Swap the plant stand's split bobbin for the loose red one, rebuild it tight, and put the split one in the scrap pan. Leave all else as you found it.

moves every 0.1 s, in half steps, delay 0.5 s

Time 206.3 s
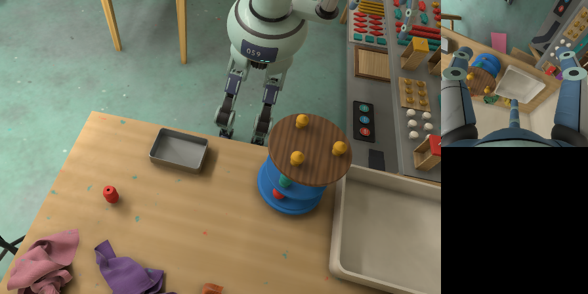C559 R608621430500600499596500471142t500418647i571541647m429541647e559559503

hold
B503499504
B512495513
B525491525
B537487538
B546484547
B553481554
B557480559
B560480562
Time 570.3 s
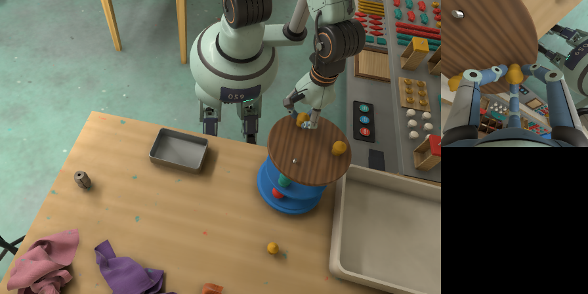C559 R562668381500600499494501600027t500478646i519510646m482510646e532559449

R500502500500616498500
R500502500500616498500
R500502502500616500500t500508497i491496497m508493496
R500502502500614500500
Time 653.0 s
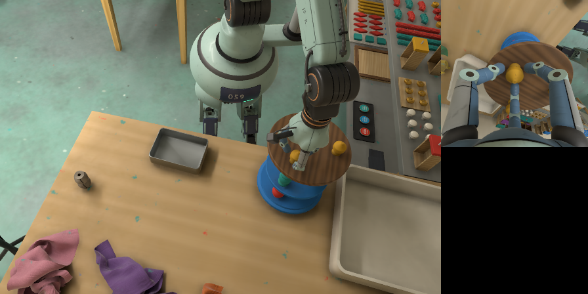C559 R554669353502600499519501598039t500472647i524514646m476514646e534566429

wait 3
Rt500505500i496498500m503497500
hold
Rt500505500i496498500m504498500
Rt500504500i496498500m504498500
Rt500501500i499500500m501500500
Rt500504498i495497498m504498498
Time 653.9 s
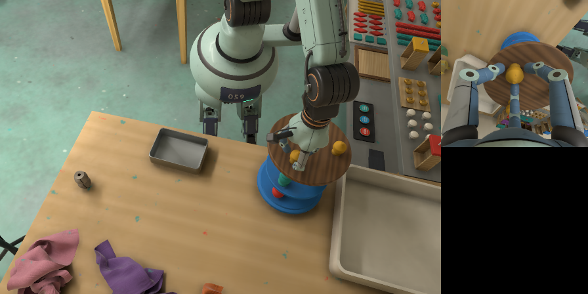C559 R554669353502600499519501598038t500473647i523513647m477514646e534566429

R500500500t500506497i492495496m507496497
hold
R500500500500524500500t500507498i492495497m507496497
R500500500500566500500
R500500500502594500500m507495497
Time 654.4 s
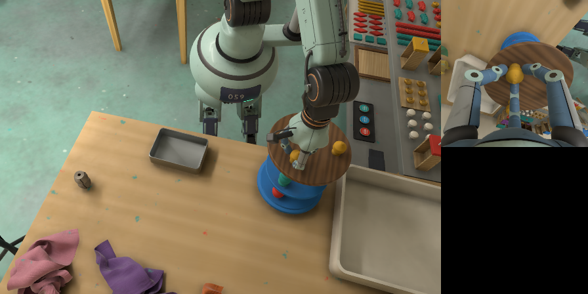C559 R554669353502600499519501598028t500478646i519511646m481511646e534566429

R500500500502602498500t500507497i491495496m508494497
R500500500502606498500t500508497i489495495m509494496
R500500500502606498500m509493496
R500500500502604500500
R500500500502606500500i489494495
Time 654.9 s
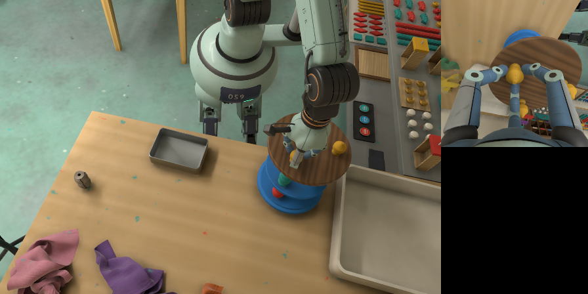C559 R554669353501600498557501582027t500479647i519511646m481512646e534566429

R500500500502604498500
R500500500502606498500
R500500500502606498500
R500500500502606498500
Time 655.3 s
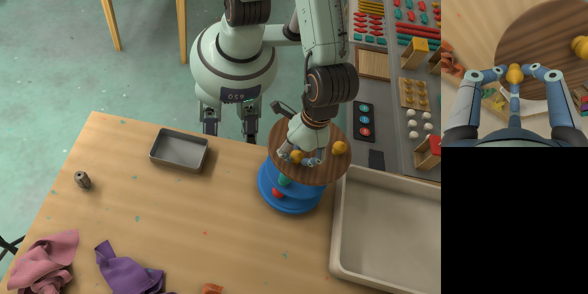C559 R554669353501600498599499516027t500479646i519511646m482511646e534566429

R500500500502604500500
R500500500502604500500
R500500500500604498500
R500500500500604498500
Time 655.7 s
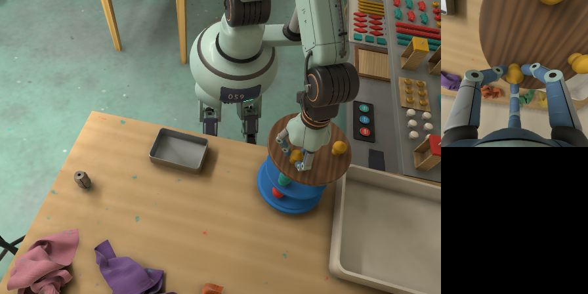C559 R554669353502600499586498449027t500479646i519510646m482511646e534566429

R500500500502606498500
R500500498502606498500
R500500498500582498500
R500500500500540500500
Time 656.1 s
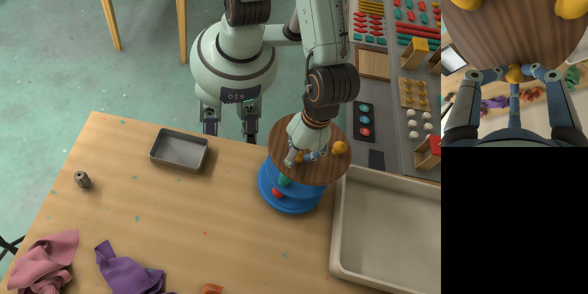C559 R554669353501600498515498401027t500479647i519510646m482511646e534566429

hold
Rt500506498i492498497m505495498
hold
Rt500510495i487495494m510493495
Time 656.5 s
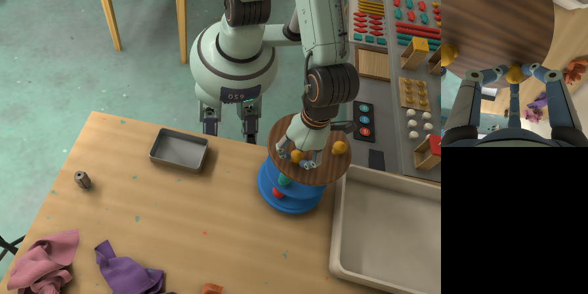C559 R554669353502600498445500417027t500478647i519510646m481511646e534566429

Rt500515493i482491490m516489491
Rt500515493i481490490m517489491
R502502500
R502504500500510500500
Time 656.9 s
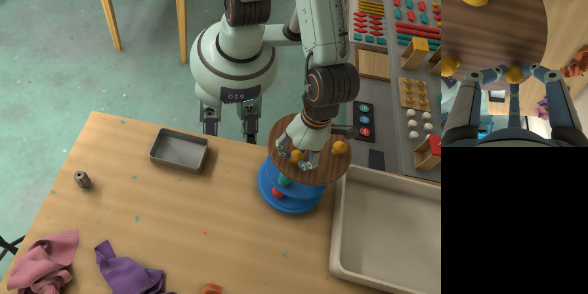C559 R554669353501600498441500419027t500478647i519511646m481511646e534566429

R502502502500528498500i482490490m517489491
R502502500500542498500t500517492i480488488m519488489
R502502500500546500500t500518491i477487486m522486487
R502502500500544500500t500520490i475486484m524485485
R502502500502540498500
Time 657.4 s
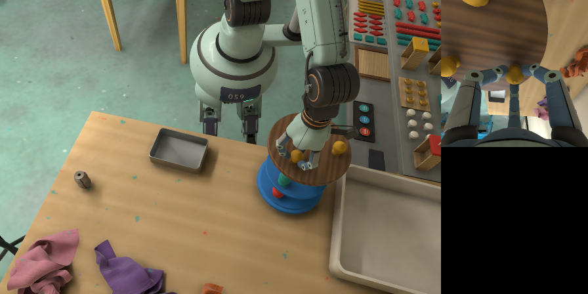C559 R554669353501600498439499421026t500479646i518511646m481510646e534567429

R502502500502536498500
R502502500500532500500m523484485
R502502500500528500500
R502502500500526500500
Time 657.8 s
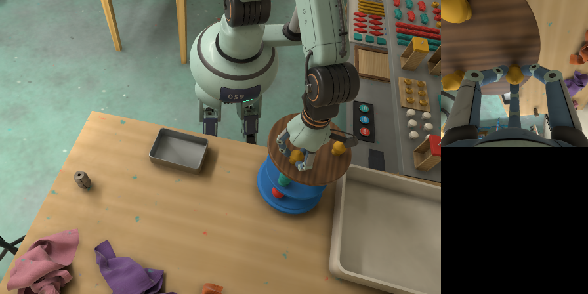C559 R554669353501600498417500445025t500480646i518510646m482511646e534566429

R502502500500522500500i473489484m521482486
R502502500500520500500
R502502500500520498500
R502502500500520498500i471491484m520481486
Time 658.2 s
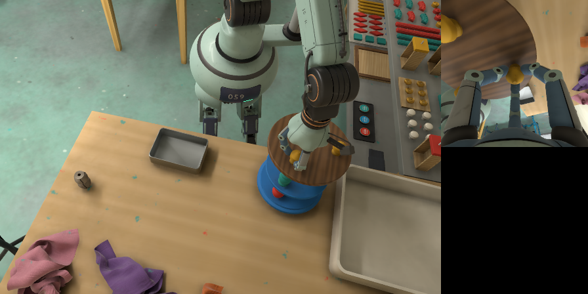C559 R554669353502600498406501466025t500480646i519509646m483512645e534566429

R500502500500518500500
R500502500500518500500
R502502500502516500500i471492484m519480486
R500502500502516500500
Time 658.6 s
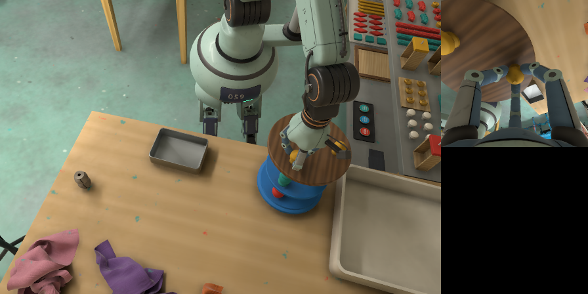C559 R554669353502600498402501481025t500480646i520508646m484513645e534566429

R500502500500516500500
R500502500500516500500i470493484m519479486
R500502500500514500500
R500502500500512500500
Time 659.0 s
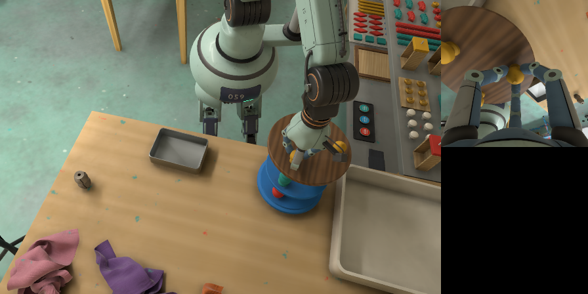C559 R555669353502600498400501493025t500480646i520508646m484513645e534566429

R500502500500512498500i469494483m518478485
R500502500500510498500
R500502500500508500500
Rt501519490i469496483m518477485
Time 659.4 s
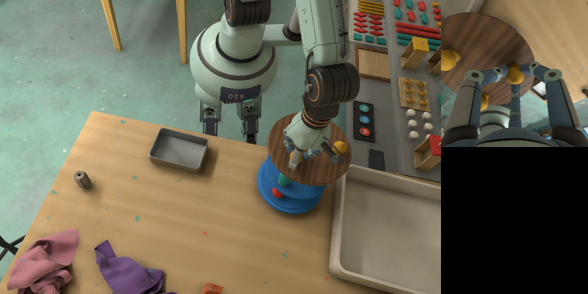C559 R555669353501600498400501503025t500480646i520508646m484512645e534566429

hold
hold
R500502502502512500500t501519490i468497483
R500502502502518500500
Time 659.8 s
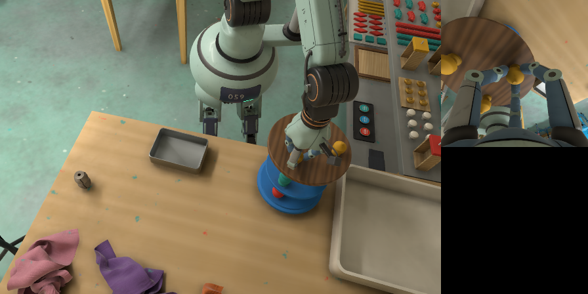C559 R555669353502600498400502509025t500480646i520508646m483512645e534566429

R500502502500518500500t501519490i468498483m518476485
R500500502500518500500
R502500502500516500500
R502502502500516500500t501520490i472493484m518474484
R502502502500514498500
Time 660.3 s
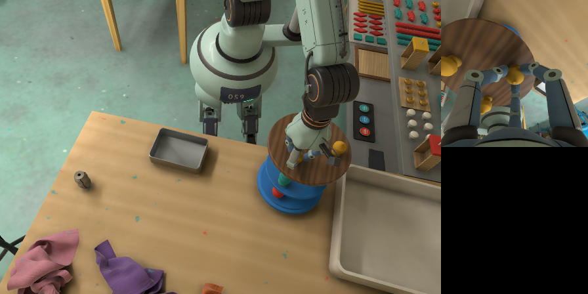C559 R555669353501600498401502514025t500480646i519507645m483513645e534567428

R502502502500512498500
R502502502500510500500
hold
hold
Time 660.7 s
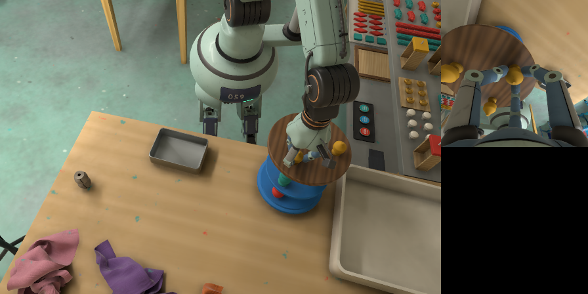C559 R554669353501600498403502524025t500480646i516512645m483513645e534567429

Rt501515493i480492490m516481489
Rt500505498i492498497m505493497
Rt500499500i500501500m499500500
Rt500497500i502502500m497501500
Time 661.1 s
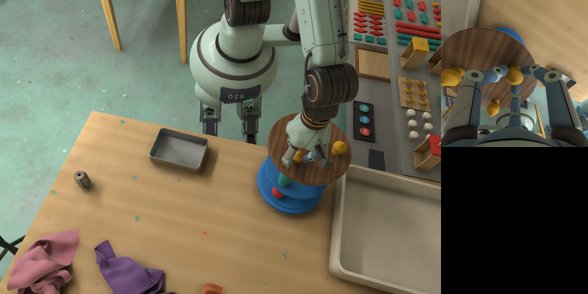C559 R554669353502600498405502530025t500480646i517511645m483513645e534566429

Rt500495500i503503500m495502500
Rt500491500i506504500m491503500
Ri507504500m493501500
Ri505502501m496500501
R500498500
Rm499500501
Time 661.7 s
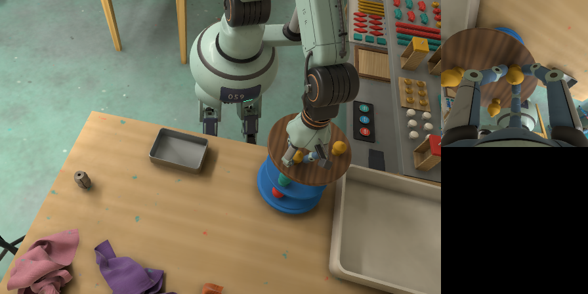C559 R555670353502600498405502531031t500477646i520512646m481514646e534567429

R500496500
hold
hold
hold
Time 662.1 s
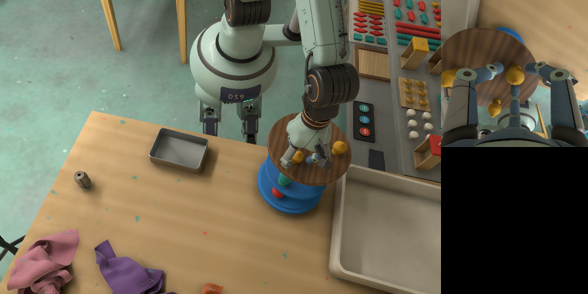C559 R555670353502600498405502531046t500469646i527516646m474516646e534566429

R500478500t500498501i501501500m498501500
R498456500
R492448501
R482452502502504500500
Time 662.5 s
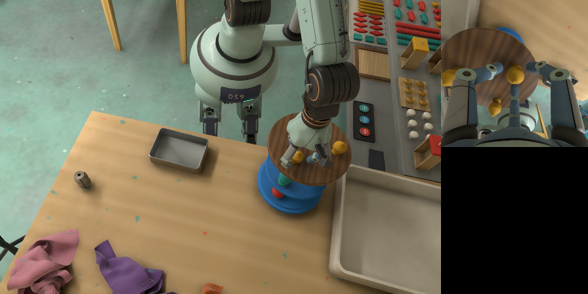C559 R555669353502600498405502531047t500469646i527516647m473516647e534566429

R451462501502508500500
R421476503500512500500
R402492507500516500500
R394504506500518500500
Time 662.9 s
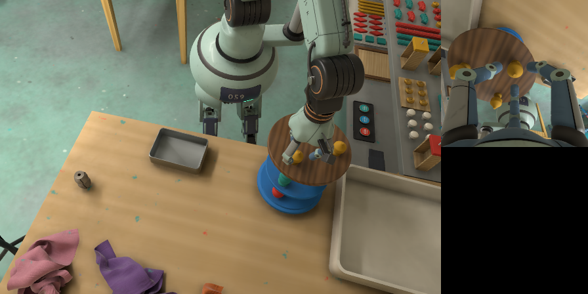C559 R554663353502600498405502531049t500467647i528516647m472517647e534565431

R395514504502518502500
R395520504502518502500
R396522506500520502500
R396524506500522502500
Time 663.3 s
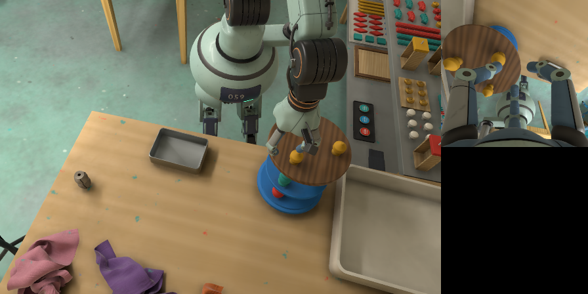C559 R539656354502600498408503540050t500467647i528517647m471517647e529563436

R398526506502522502500
R398530504502522502500
R398530504500522502500
R398532504500524502500
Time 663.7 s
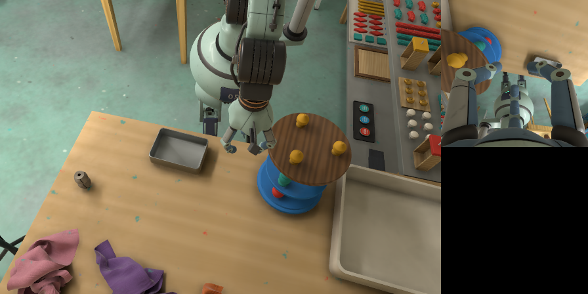C559 R515660355502600498415502553050t500467647i528517647m471517647e524563435

R400534506500524502500
R402534505500524502500
R398536504500524502500
R400536504502524502500
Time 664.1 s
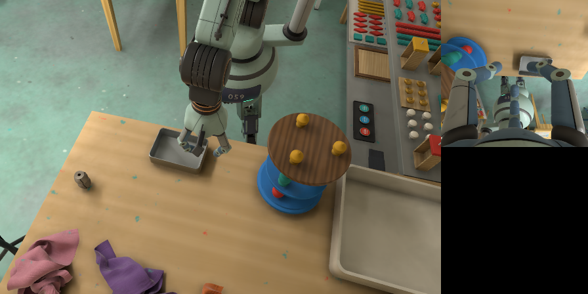C559 R492666356501600499425502566050t500467647i528517647m471517647e517565431

R400538506502524502500
R402540505500524502500
R402542505500524502500
R402544505500522502500
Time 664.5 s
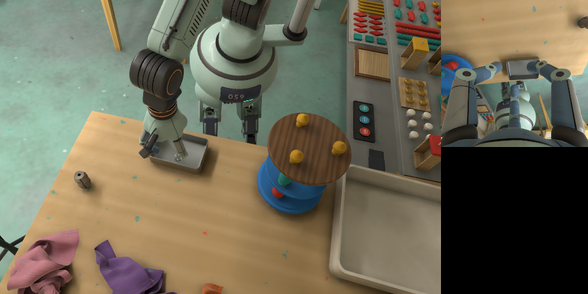C559 R470673357501600499439501579050t500467647i528517647m471517647e507570425

R404544505500522502500
R404548505500522502500
R408550506500520502500
R408554506500518502500
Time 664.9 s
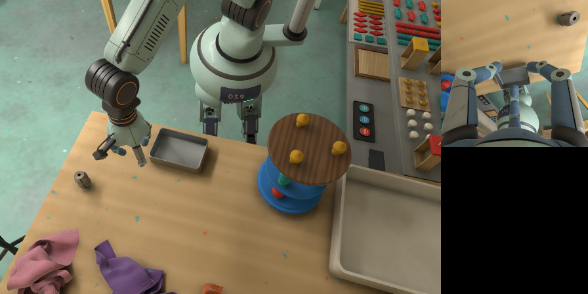C559 R448682359500600500454500589050t500467647i528517647m471517647e495578419

R411558504500518502500
R417560503500518502500
R431564503500514502500
R445568503500512502500
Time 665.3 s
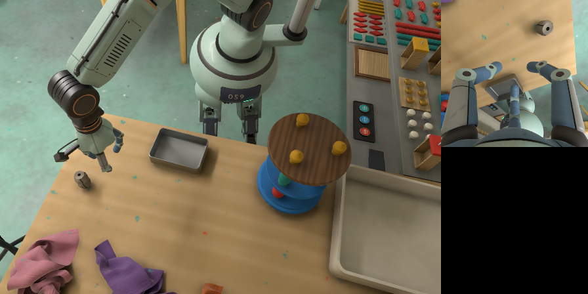C559 R427693360500600500469500595050t500467647i528517647m471517647e481589414

R469558502
R490542501
R500522500
hold
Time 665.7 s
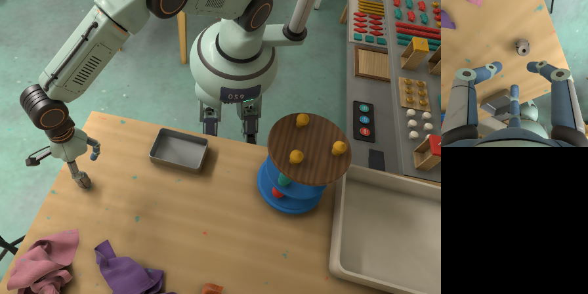C559 R409706361500600500482500598050t500467647i528517647m471517647e468605411

R500500500500502500500
hold
hold
R500520500
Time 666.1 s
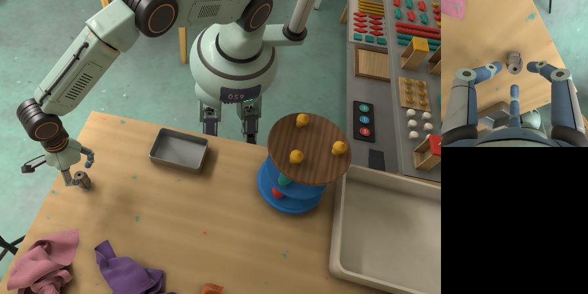C559 R405715361499600500485500599050t500467647i528517647m471517647e464612410

R500540502498500502500
R500548502
R500538500
R500522500
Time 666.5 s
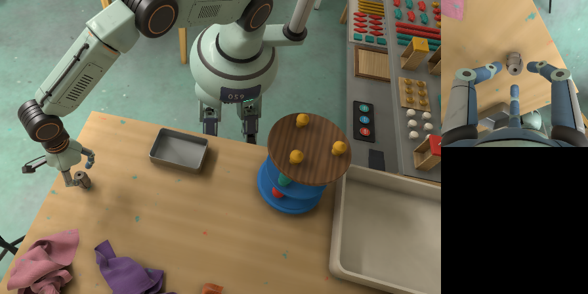C559 R405715361499600500486500599050t500467647i528517647m471517647e464612410

hold
hold
Rt500507500i494496500m505497500
R502500500t500513500i489493500m511494500
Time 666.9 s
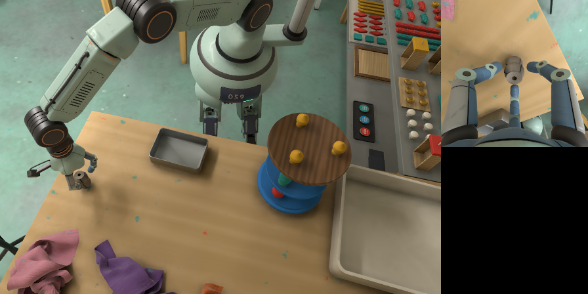C559 R405724361499600499485500599050t500467647i528517647m471517647e463616409

Rm511494500
Rt500504498i494497498m506496498
Rt500506497i491495496m508495496
Rt500507497
Ri493496497
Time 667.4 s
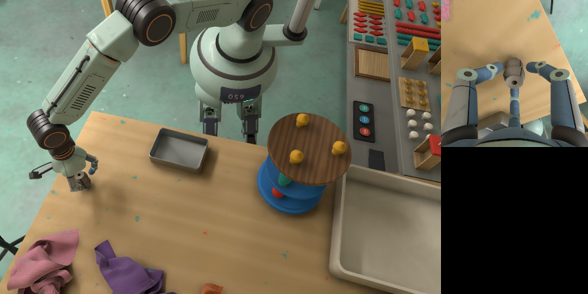C559 R405725361499600499485501599039t500474647i524514647m475515647e463617409

hold
Ri493495497
hold
hold
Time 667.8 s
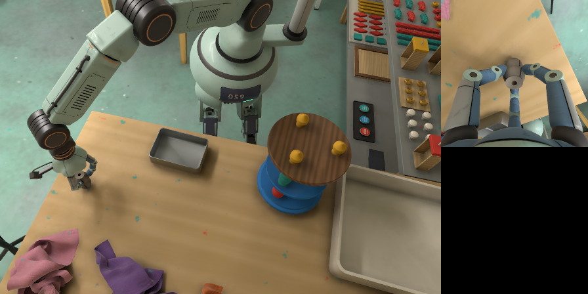C559 R405725361499600499485501599029t500478646i519511646m480512646e463617409

hold
R502476500
R508452503
R527434512
R548428519500498498500
R565430525
R579442531502498500500
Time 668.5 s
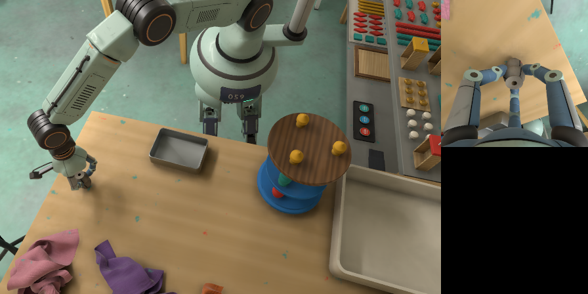C559 R405725361499600499485501599029t500478646i519511646m480512646e463615409

R586452534502496500500
R590460537
R594466537500498498500
R596472537500498498500
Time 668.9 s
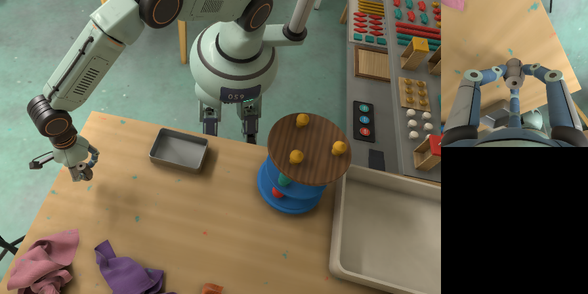C559 R413710364499600499485501599029t500478646i519511646m480512646e471599413

R594478539502498498500
R594484537502498498500i494494496m506495497
R598492538500498498500
R597500540500498498500
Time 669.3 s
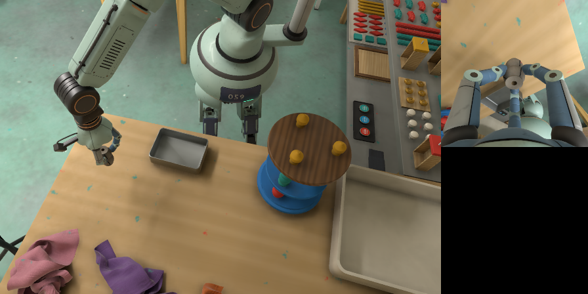C559 R432700372498600499483501599029t500478646i519511646m480512646e485582419

R596510539
R588522536502498498500
R571538528
R550550519500498498500
